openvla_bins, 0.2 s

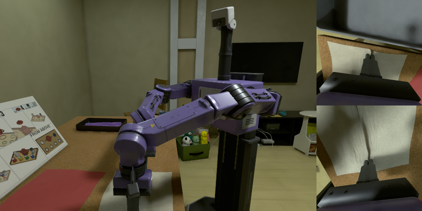R -57 253 675, 0 99 16, -100 0 4, 2. L -65 297 484, 1 99 16, -100 0 4, 2. Base. Camera 410, -1 -98 -22

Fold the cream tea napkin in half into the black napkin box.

128 128 128 128 128 128 7 128 128 128 128 128 128 3 128 128 128
